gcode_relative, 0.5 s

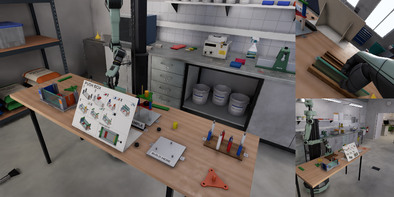R 158 315 87, 0 0 -100, 74 67 0, 17, tips 19 38 149, 31 74 150, 8 74 150, -13 48 80. Base. Camera 260 1666 734, -24 -84 -49, -96 26 2

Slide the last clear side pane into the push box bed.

G91 G1 X0.0 Y0.0 Z0.0 A0.0 B0.0 C0.0 S1.2
M100 (thumb) 0.0 8.0 0.0
M100 (index) 0.1 -8.7 0.1
M100 (middle) 0.0 -10.8 0.1
